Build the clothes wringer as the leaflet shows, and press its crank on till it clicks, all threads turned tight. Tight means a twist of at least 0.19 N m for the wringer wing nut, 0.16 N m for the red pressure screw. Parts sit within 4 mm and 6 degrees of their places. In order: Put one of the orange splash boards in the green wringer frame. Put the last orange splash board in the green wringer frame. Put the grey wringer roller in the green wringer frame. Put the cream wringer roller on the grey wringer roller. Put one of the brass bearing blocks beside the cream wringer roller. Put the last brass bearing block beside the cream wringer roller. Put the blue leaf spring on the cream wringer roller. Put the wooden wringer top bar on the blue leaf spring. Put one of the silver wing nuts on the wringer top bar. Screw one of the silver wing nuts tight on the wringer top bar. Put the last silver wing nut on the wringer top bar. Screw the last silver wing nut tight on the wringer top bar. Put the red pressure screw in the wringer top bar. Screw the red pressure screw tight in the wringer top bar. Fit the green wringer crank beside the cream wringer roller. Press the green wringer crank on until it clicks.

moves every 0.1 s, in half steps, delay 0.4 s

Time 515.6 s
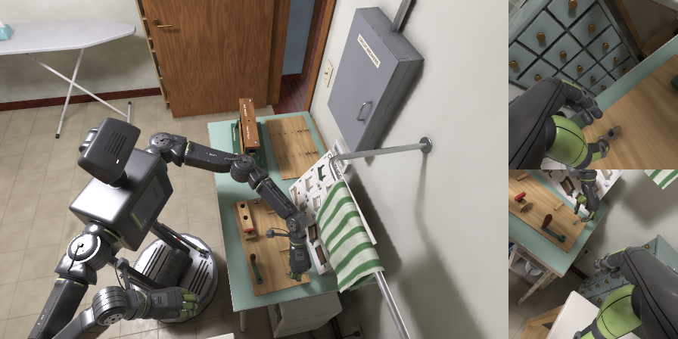C555 R450735294500600500597500525096t515488623i521606624m504606625r487607622l472604602e370722252 L546791334500600499489501599027t515475625i524432626m506432626r490460566l478460559e498737417

L497518501
hold
hold
Lt500493500i500506500m500506500
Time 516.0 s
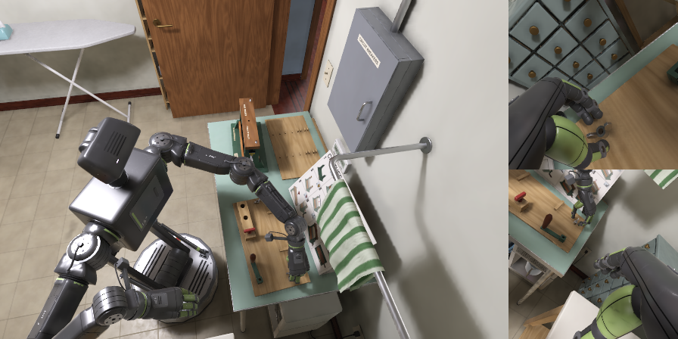C555 R450735294500600500597500525096t515488623i521606624m504606625r487607622l472604602e370722252 L545798334499600499488500599027t515475625i524432626m506432626r490460566l478460559e498740415

hold
Lt500493500i500506500m500506500
Lt500494500i500506500m500506500
Lt500494500i500506500m500506500
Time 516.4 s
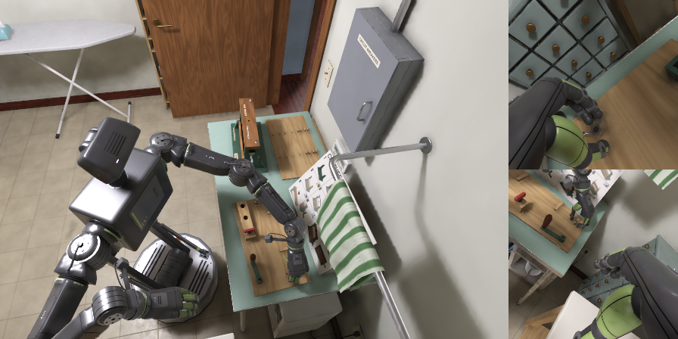C555 R450735294500600500597500525096t515488623i521606624m504606625r487607622l472604602e370722252 L545801334500600499488501599027t515475625i524432626m506432626r490460566l478460559e497741415

Lt500494499i500507499m500506499
Lt500498499i500507499m500501499
Lt501494498i500502499m500503498
Lt501487496i499503498m500506497r500500498l501500499
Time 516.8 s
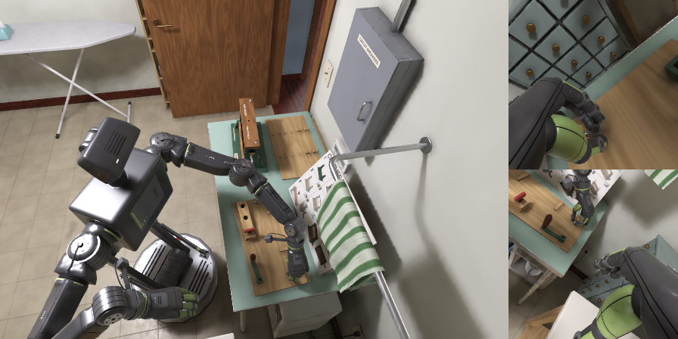C555 R450735294500600500597500525096t515488623i521606624m504606625r487607622l472604602e370722252 L545801334500600499488501599012t515468625i524441626m506441626r490460566l478460559e497741415

Lt502480494i498505498m500509497r500500497l501500497
Lt502482495i498507498r500500497
Lm499509496r500500497l500500497
Lt501482494i498508497m499510495r500500497
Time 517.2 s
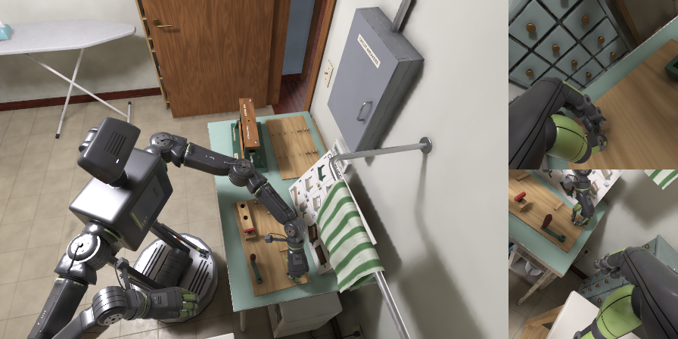C555 R450735294500600500597500525096t515488623i521606624m504606625r487607622l472604602e370722252 L545801334500600499488501599009t515467625i524444625m506442625r490460566l478460559e497741415

Lr500500497l500500498
Lt500486496i499506498m500508497r500500497l501499498
L499492502i499505498l501499498
L499468502r500499498l500499498
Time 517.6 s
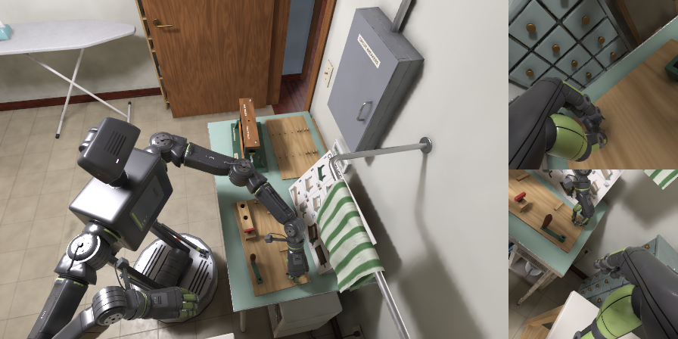C555 R450735294500600500597500525096t515488623i521606624m504606625r487607622l472604602e370722252 L545801334500600499488501599007t516465625i524444626m506442626r490460562l479460556e497741415

L498444510500498500500t500486495m500508496r500499498l500500498
L493432525500494500500
L490442554500484500500r499499499l500499499
L485468591500472500500m499509495e511460622
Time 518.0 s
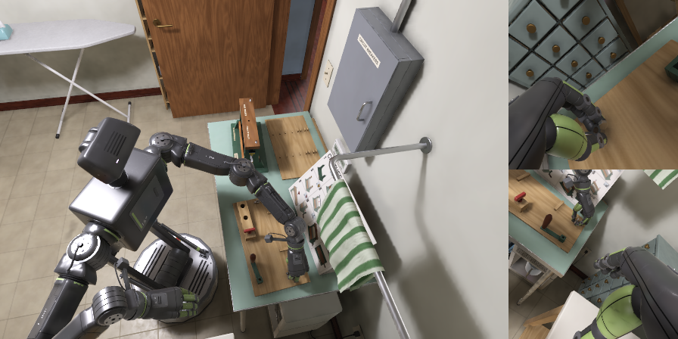C555 R450735294500600500597500525096t515488623i521606624m504606625r487607622l472604602e370722252 L545801334500600499488501599007t515465625i524445625m506442626r490460559l479460553e497741415

L478484617499464502500t501484495i499506498m499510495r499499499e498460643
L472480623499462502500t501482494m499511495r500498499e486458640
L471466620499462502500t501481493i499507497
L472462616499464502500
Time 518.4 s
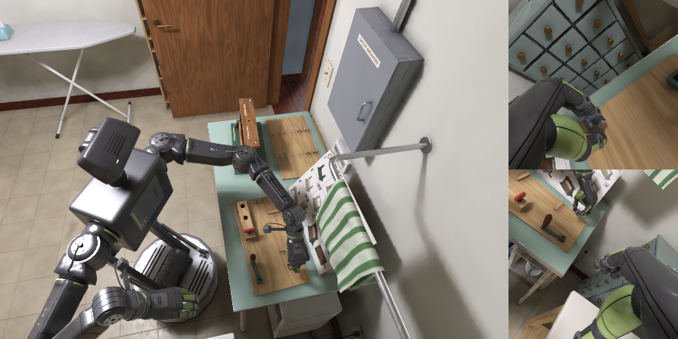C555 R450735294500600500597500525096t515488623i521606624m504606625r487607622l472604602e370722252 L544788342500600500479500598007t515465625i524445625m507442626r490459557l479459551e500734426

L474456617499464502500
L475458615501464503500
L476458618502462501500
L475458615502462501500e436484588
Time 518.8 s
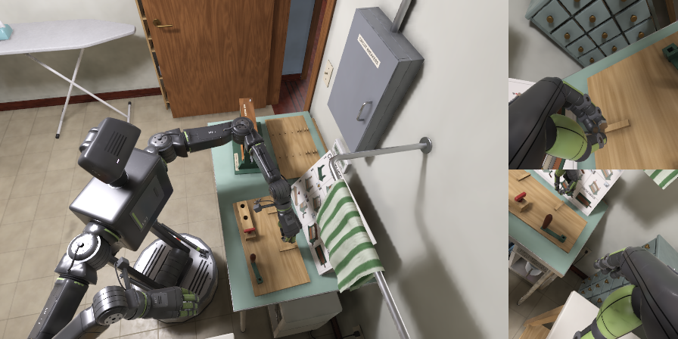C555 R450735294500600500597500525096t515488623i521606624m504606625r487607622l472604602e370722252 L539782368500600499453501588006t515465625i524445625m506442626r490457556l478458551e498725455

L475456615501464503500e430486583
L477456616501464503500
L477460616501464503500
L477456616502464501500
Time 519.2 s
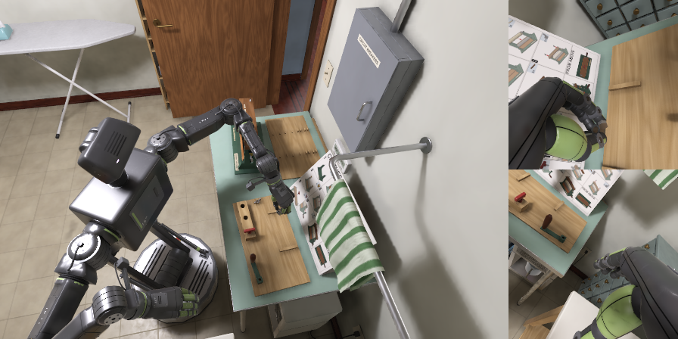C555 R450735294500600500597500525096t515488623i521606624m504606625r487607622l472604602e370722252 L535773393501600499430501572006t515464625i524445625m506442626r490457556l478458551e486721478

L477458616502464501500
L477458616502464501500
L477458616501464503500
L478456619501462503500
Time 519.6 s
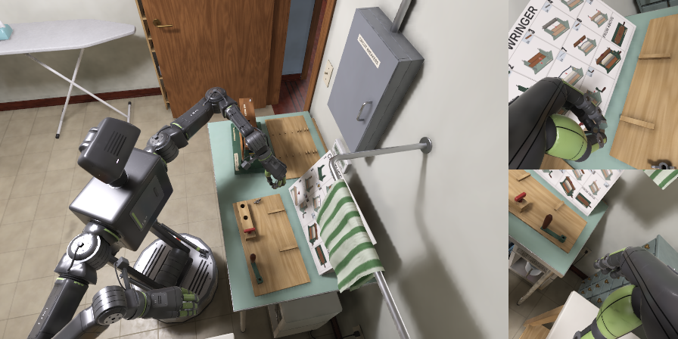C555 R450735294500600500597500525096t515488623i521606624m504606625r487607622l472604602e370722252 L530764415500600499415501553006t515464625i524445625m506442626r490457556l478458551e470720495

L478458619501462503500
L478458619502462501500
L477466621502464501500
L476476622501462503500
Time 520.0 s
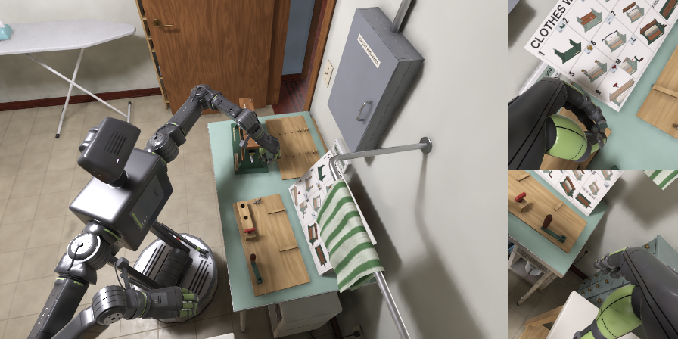C555 R450735294500600500597500525096t515488623i521606624m504606625r487607622l472604602e370722252 L525754443501600499403501525006t515464625i524445625m506442626r490457556l478458551e454725505

L475488624501462503500e456526507
L476494622502462501500e459528504
L476498622502462501500t501482494m500512494e462522503
L475500624502460501500t500485495i498505498m500511495e464514502
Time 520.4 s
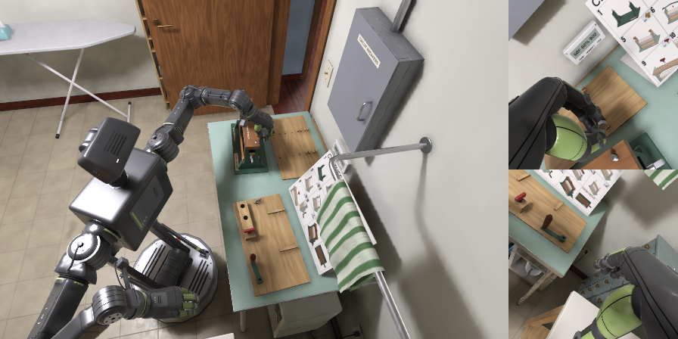C555 R450735294500600500597500525096t515488623i521606624m504606625r487607622l472604602e370722252 L520746469501600499400501497006t515464625i524445625m506442626r490457556l478458551e441729510

L475500624501460503500t501483494i498506498m499512494e473510502
L476498622502460501500t501482493e478506501
L476500618502462501500e487502501
L477498610502466501500t501482494e491500501
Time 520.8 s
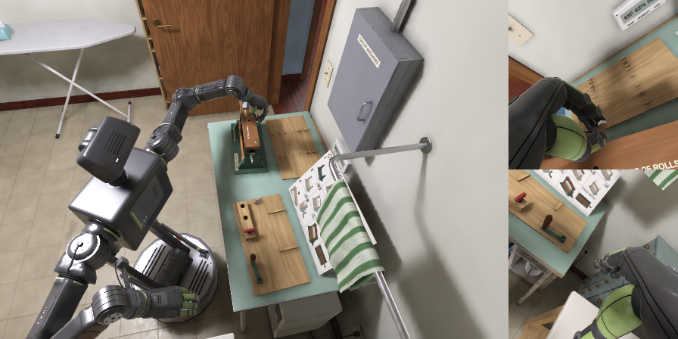C555 R450735294500600500597500525096t515488623i521606624m504606625r487607622l472604602e370722252 L515744496500600499405500469006t515465625i524445625m507442626r490457556l478458551e431735511

L481504596502470501500e496498500
L486516574502476501500e496500500
L492518549502484501500
L497510523503492499500t500485495i499505498m500511495
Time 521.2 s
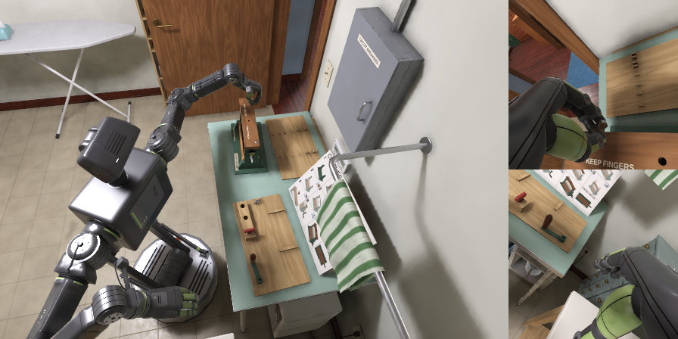C555 R449735294500600500597500525096t515488623i521606624m504606625r487607622l472604602e370722252 L511744519500600500416500445006t515464624i524445625m506442626r490457556l478458551e426737511

Lt500487496i499504499m500509496
hold
hold
L501502498
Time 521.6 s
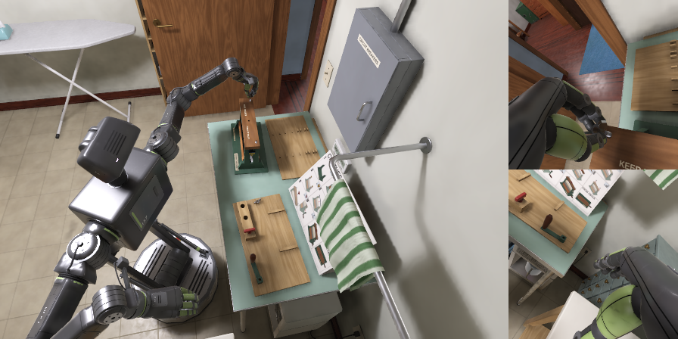C555 R449735295500600500597500525096t515488623i521606624m504606625r487607622l472604602e370722252 L508746536500600500428500431006t515465625i524445625m506442626r490457556l478458551e425737511

hold
L500502496
L501502494
hold
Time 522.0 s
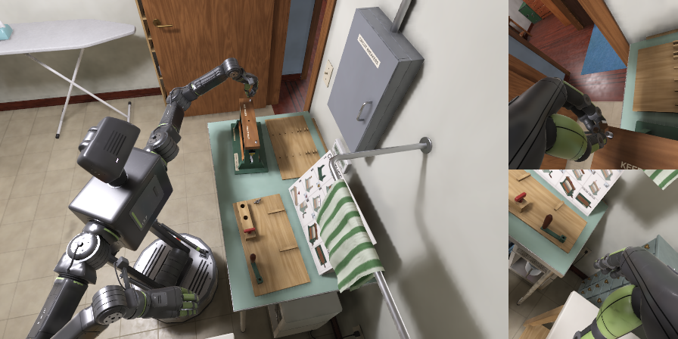C555 R450734294500600500597500525096t515488623i521606624m504606625r487607622l472604602e370722252 L508746537500600501428501430007t515465625i524445625m507442626r490457556l478458551e424737511

L501500498
hold
L500502500
L500510500
L500522500504500502500
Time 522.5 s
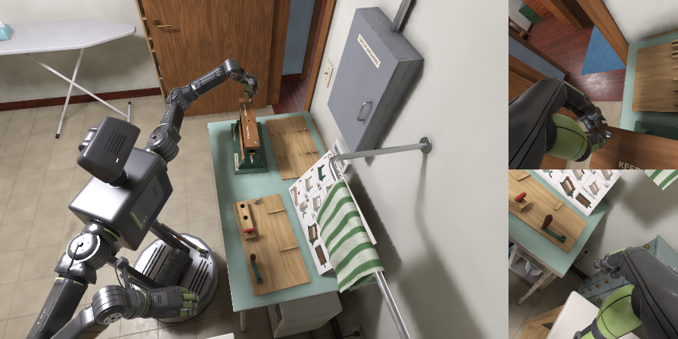C555 R450734294500600500597500525096t515488623i521606624m504606625r487607622l472604602e370722252 L508746536500600501428501430007t515465625i524445625m507442626r490457556l478458551e424737511

L499518497
L498508499
hold
hold
L501502498
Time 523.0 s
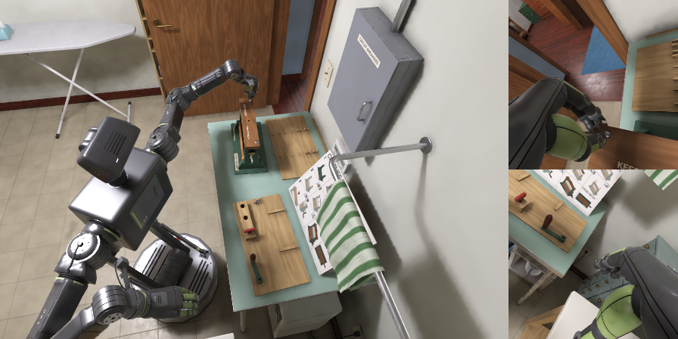C555 R450735294500600500597500525096t515488623i521606624m504606625r487607622l472604602e370722252 L508747536500600501428501430007t515465625i524445625m507442626r490457556l478458551e423737511

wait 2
L500506500
L500508500
L498510499
L499510497
L501510498501500498500
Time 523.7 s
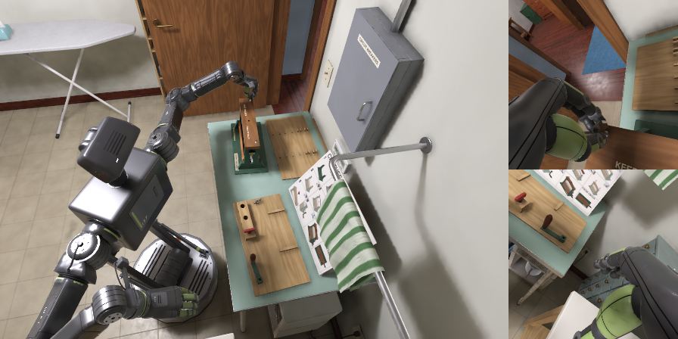C555 R450734295500600500597500525096t515488623i521606624m504606625r487607622l472604602e370722252 L508749536499600502428501430007t515465625i524445625m507442626r490457556l478458551e423737511

L501508498
hold
hold
L500504500500538500500
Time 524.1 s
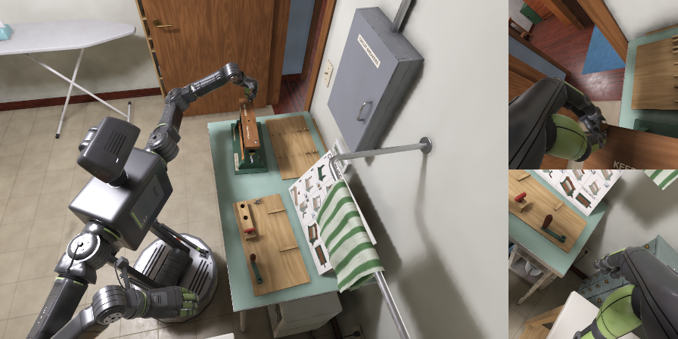C555 R450734295500600500597500525096t515488623i521606624m504606625r487607622l472604602e370722252 L508751536500600502428501430007t515465625i524445625m507442626r490457556l478458551e422737511

L498504499500578500500e488518497
L498502499500594500500t501486495m499510495
L498504499501588498500t501489496m499508496
L501502498501556498500t500496499i500501500m500503499
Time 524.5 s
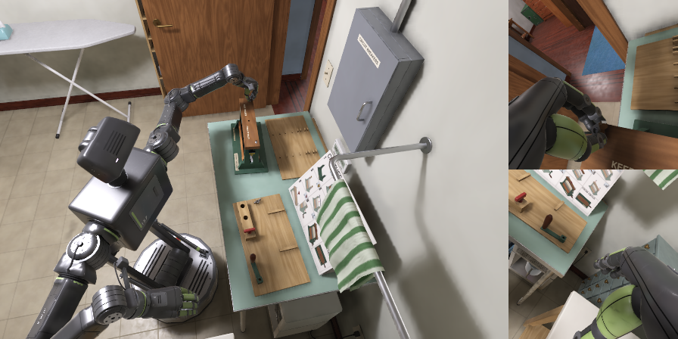C555 R449734294500600500597500525096t515488623i521606624m504606625r487607622l472604602e370722252 L508752536500600503428502430007t515465625i524445625m507442626r490457556l478458551e421738511

L501502498t499501500i500499500m501498500
Lt499503500i500497500m501496500
Lt500504500i500494500m500494500
Lt500515499i500482500m500484500r500502504l500501501
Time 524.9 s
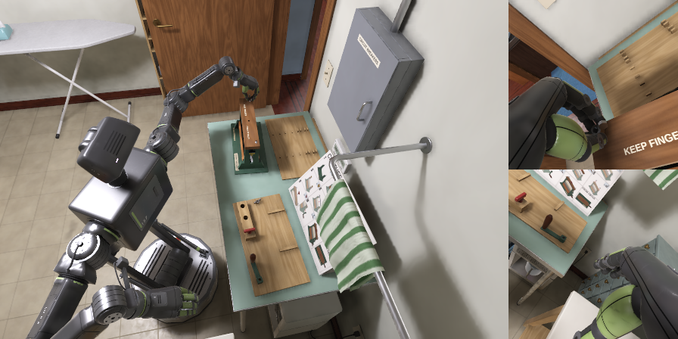C555 R449735295500600500597500525096t515488623i521606624m504606625r487607622l472604602e370722252 L508752536501600502403501477007t515465625i524445625m506442626r490457556l478458551e421740511

Lt500512499i500485500m500487500r500501503l501502505
Lt500508500m500492500r500502507l500501504
Lt500501500l500501503
Lr500500504l500500502
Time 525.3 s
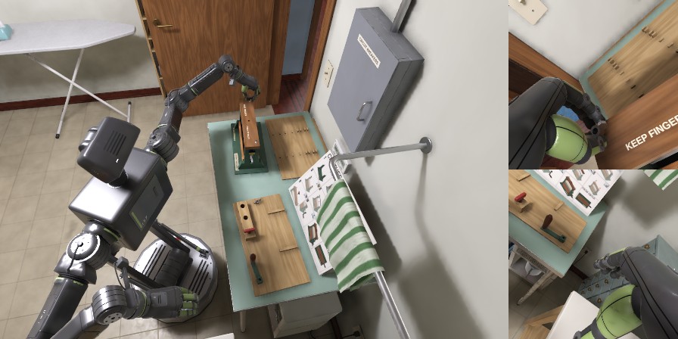C555 R449734294500600500597500525096t515488623i521606624m504606625r487607622l472604602e370722252 L508752536502600502400502493014t515469625i524442625m507438625r490457556l478458551e421740511

Lm500501500r500500502
Lr500500502l500500502
hold
Ll500500502
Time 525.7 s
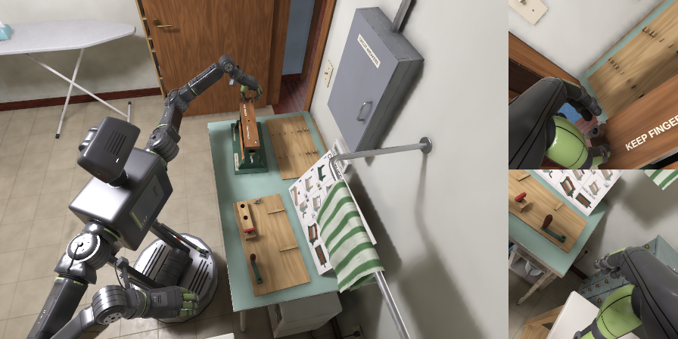C555 R449734295500600500597500525096t515488623i521606624m504606625r487607622l472604602e370722252 L508752536502600502400502493039t515480625i524427626m507426626r490460563l478460556e421740511

Lr500500501l501500501
L500500500
L506494511l501501501
L515488521
L523492523
L527498518
L528502510
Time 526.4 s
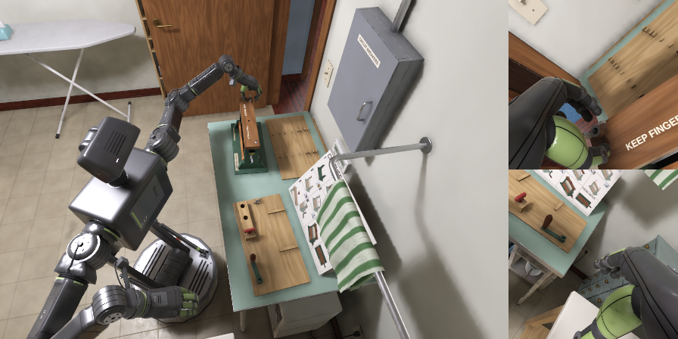C555 R449734295500600500597500525096t515488623i521606624m504606625r487607622l472604602e370722252 L508752536502600502400502492038t515480624i524427626m507427626r490460566l479460559e421740511

L529502499
L527502488
L524500480
L514500471t501497500
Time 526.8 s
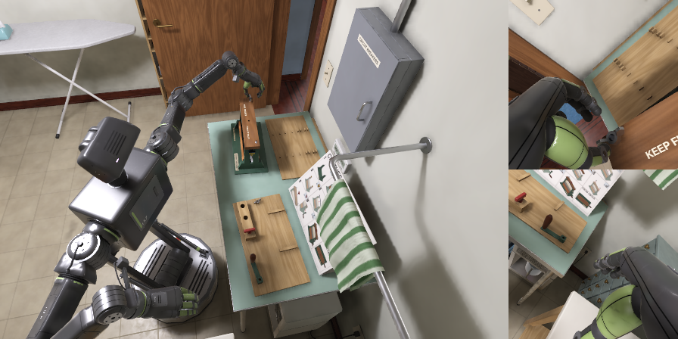C555 R450734295500600500597500525096t515488623i521606624m504606625r487607622l472604602e370722252 L512750540502600502400502493038t515480624i524427626m507427626r490460566l479461560e427736511

L501502468
L488502471t503497500e485514500
L479502478e481520498
L473502486
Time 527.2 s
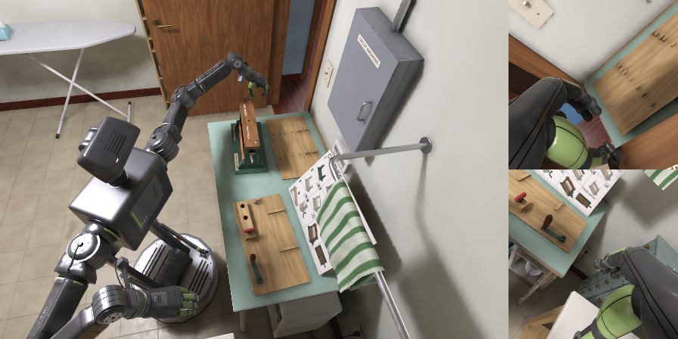C555 R450734295500600500597500525096t515488623i521606624m504606625r487607622l472604602e370722252 L518750539502600502400502493039t513481624i524427626m507427626r490460566l479461560e431734511

L468502497t502502500
L469502511t501503500
L476502520t500504500
L488502528
